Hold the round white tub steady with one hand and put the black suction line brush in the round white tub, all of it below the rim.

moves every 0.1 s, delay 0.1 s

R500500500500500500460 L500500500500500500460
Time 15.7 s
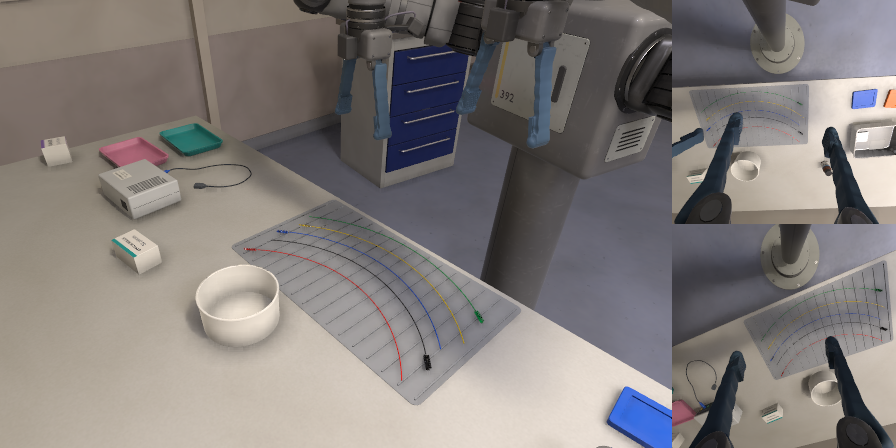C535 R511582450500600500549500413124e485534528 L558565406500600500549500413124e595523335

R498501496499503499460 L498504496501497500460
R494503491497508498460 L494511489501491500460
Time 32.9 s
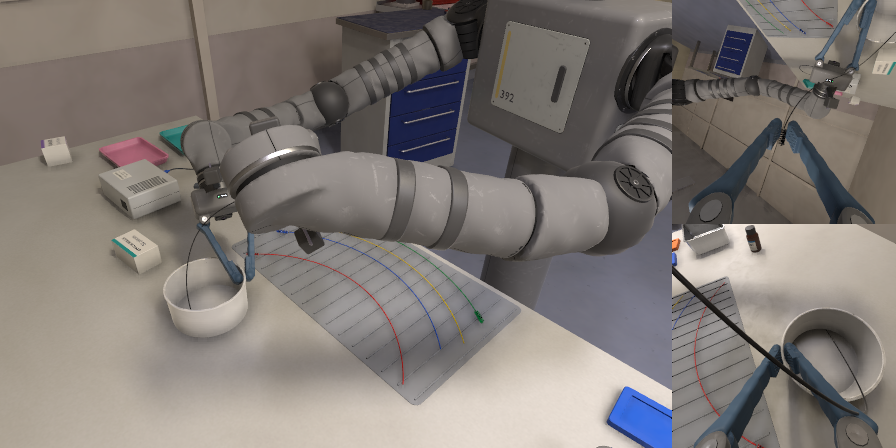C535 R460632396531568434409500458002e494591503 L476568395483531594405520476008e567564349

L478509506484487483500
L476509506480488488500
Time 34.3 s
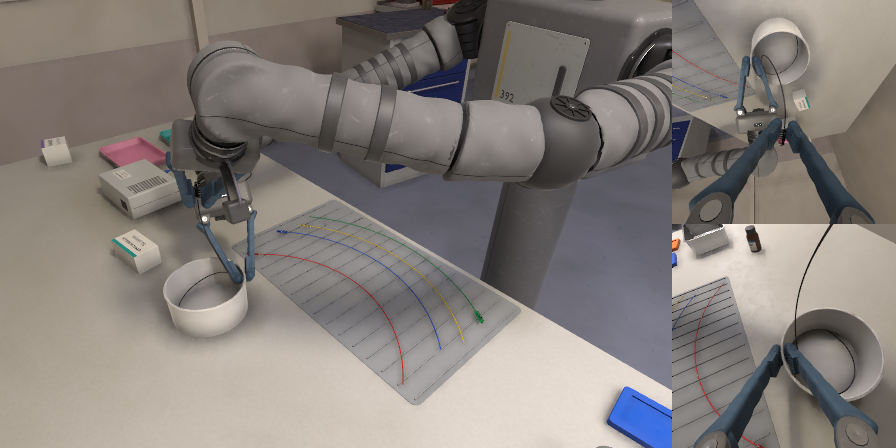C535 R460632396531568434409500458002e494591503 L447590393459578548410474466008e556552362

L487546495488507512500
L488549495488506510500
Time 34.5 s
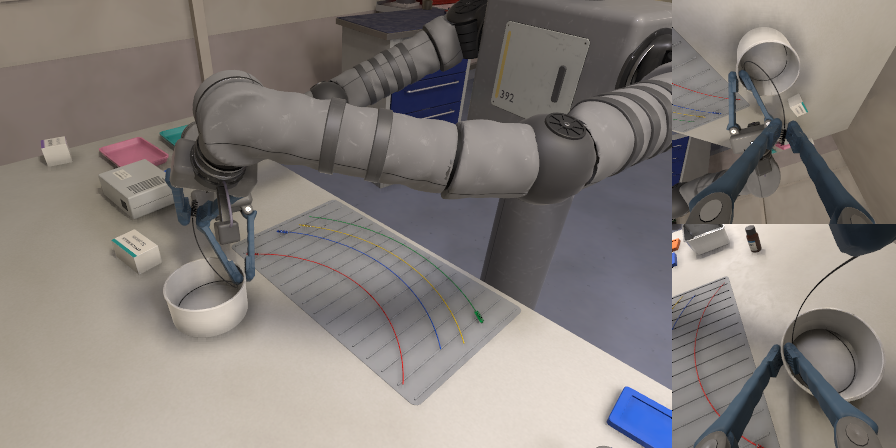C535 R460632396531568434409500458002e494591503 L444598392456578545410464474008e556556362

L490552496489505508500
L491555498490504506500
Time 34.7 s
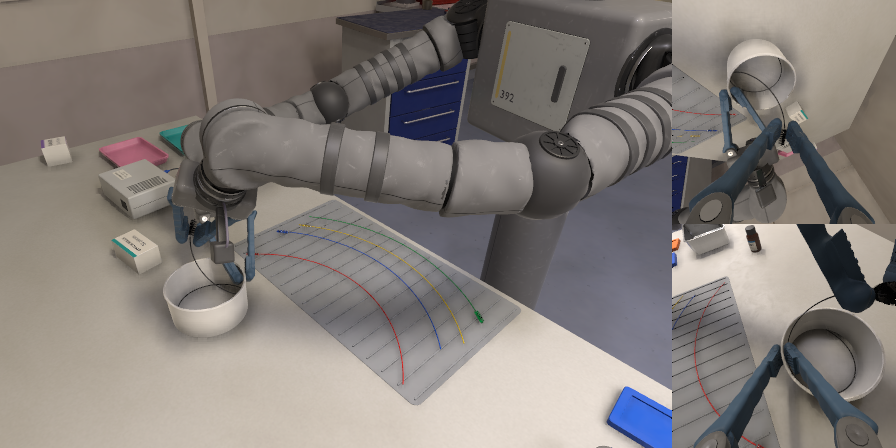C535 R460632396531568434409500458002e494591503 L442607391453578541412457480008e556561362

L492555499490503505500
L493553500489504505500
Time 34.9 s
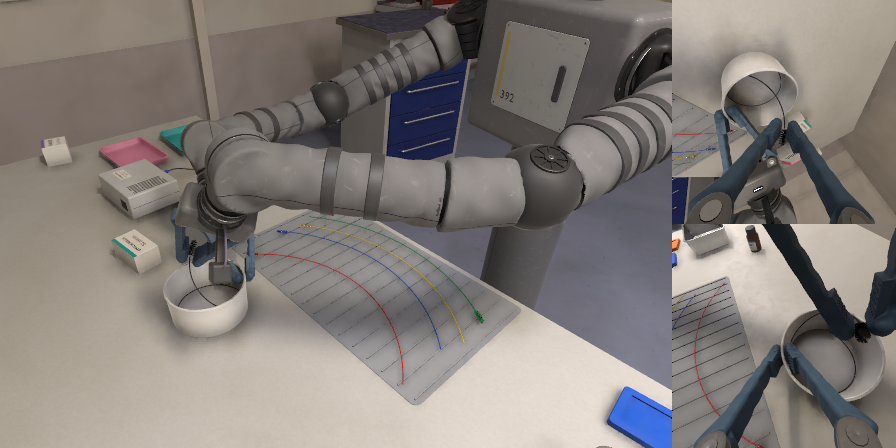C535 R460632396531568434409500458002e494591503 L441616391451579538413453484008e556566364

L494548501487507505500
L495538503485512506500
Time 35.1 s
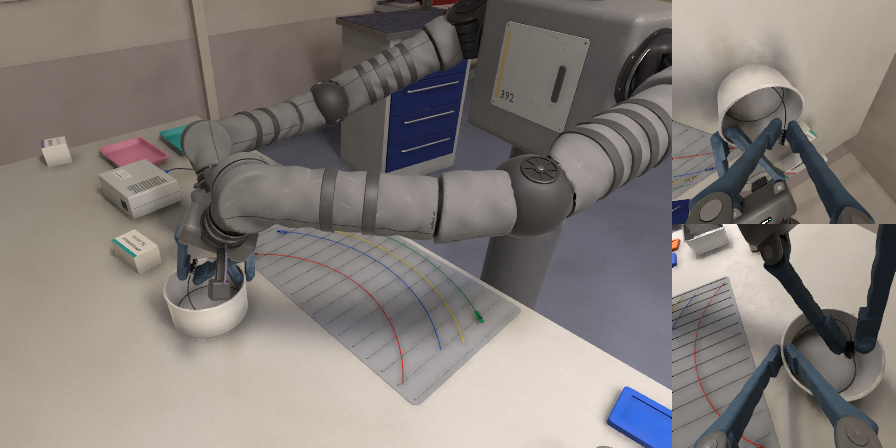C535 R460632396531568434409500458002e494591503 L440623391450579535414451488008e556570365

L496526504484516508500
L497518505484518509500
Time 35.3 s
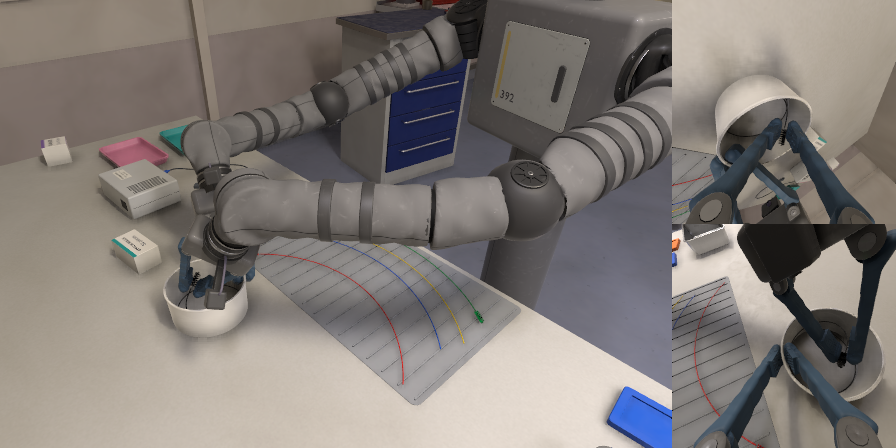C535 R460632396531568434409500458002e494591503 L439632392449581530415447501008e555573368

L497512506485520509500
L497509507485521509500
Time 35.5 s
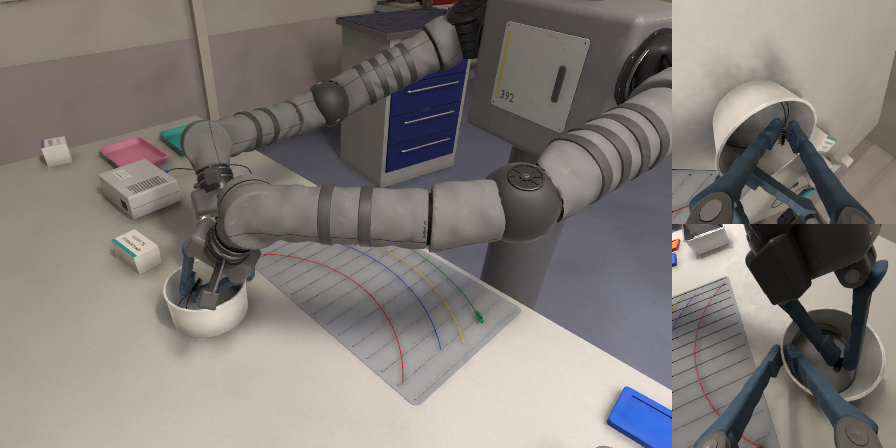C535 R460632396531568434409500458002e494591503 L438635393448581528419443516008e555574369

L497507507485521508500
L498507506486521508500
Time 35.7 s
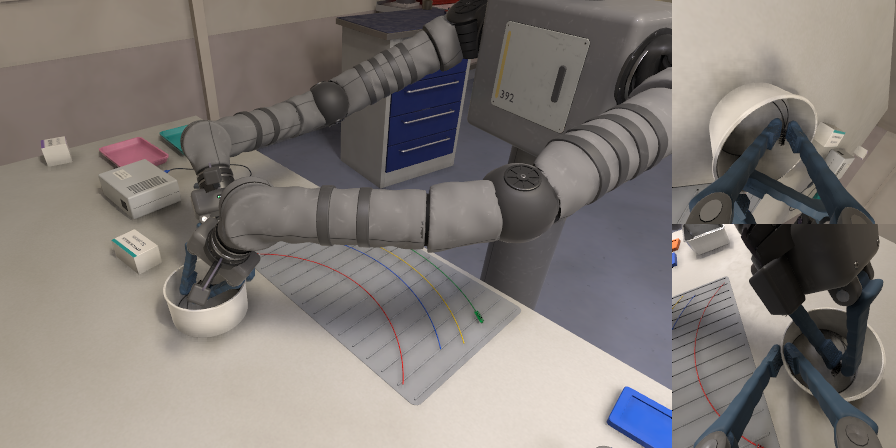C535 R460632396531568434409500458002e494591503 L438636394448581528425441531008e555575370

L498505506487521508500
L498504506489518507500
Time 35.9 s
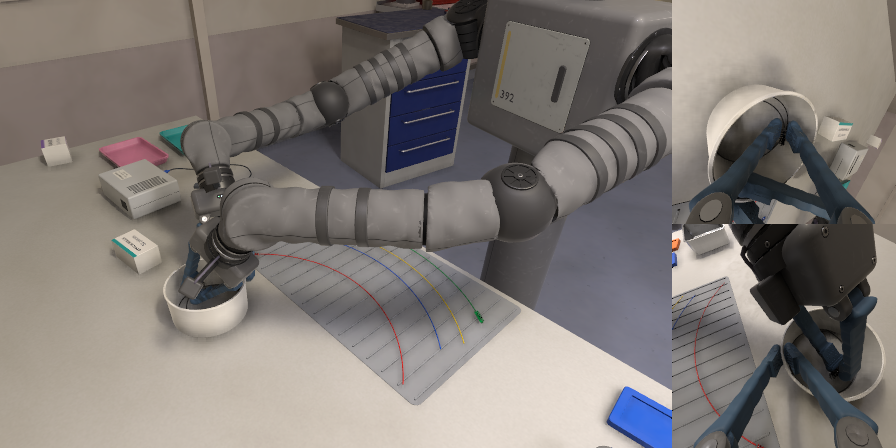C535 R460632396531568434409500458002e494591503 L437637395447581527433441545008e554575370

L498503505491514505500
L499502503495508503500
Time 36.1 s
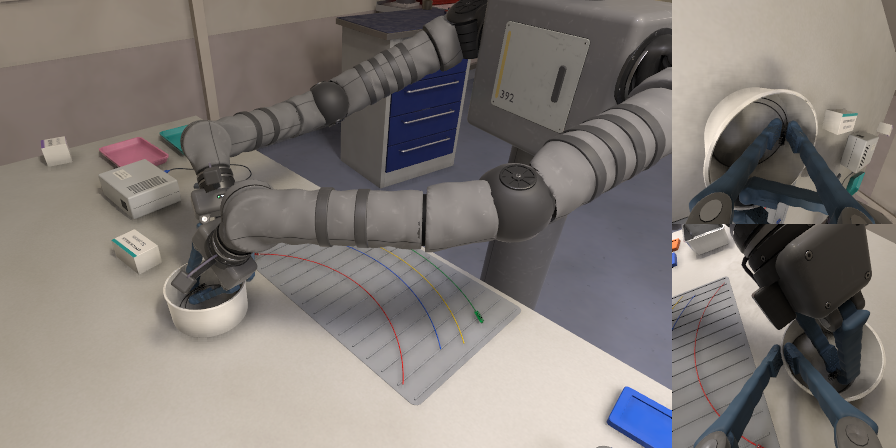C535 R460632396531568434409500458002e494591503 L437638396447580528439441554008e554576371

hold
L500500500499501501500
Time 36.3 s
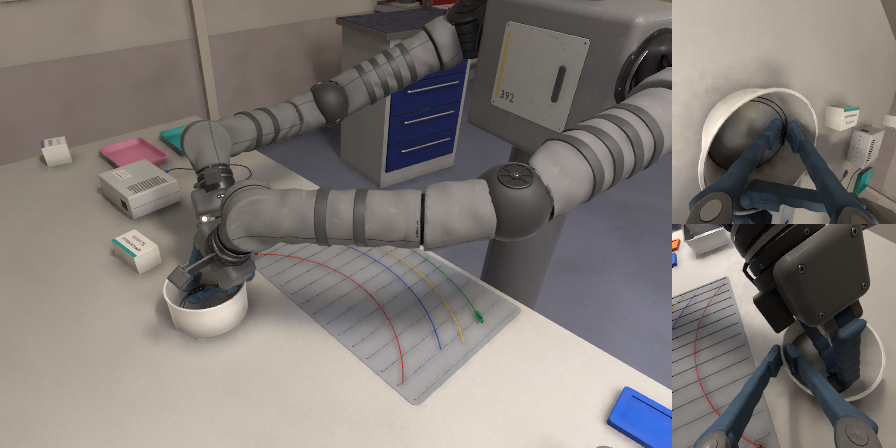C535 R460632396531568434409500458002e494591503 L437638396447580528445443560008e554576371

hold
hold
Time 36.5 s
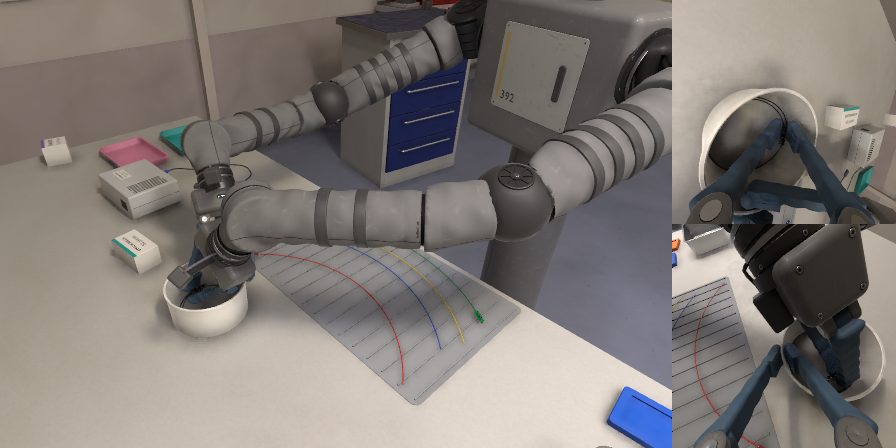C535 R460632396531568434409500458002e494591503 L437638396447580528445443561008e554576371

hold
L500500500500500500512
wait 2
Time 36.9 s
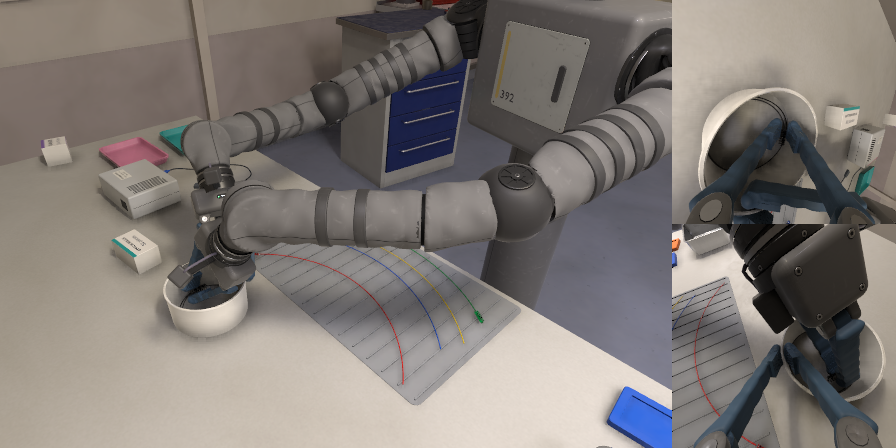C535 R460632396531568434409500458002e494591503 L437638396447580527445443561008e554576371

hold
hold
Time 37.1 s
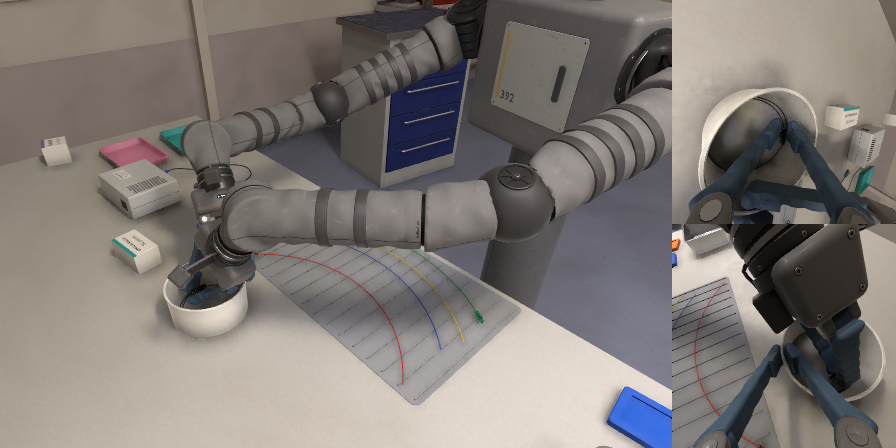C535 R460632396531568434409500458002e494591503 L437638396447580527445443561017e554576371

hold
hold
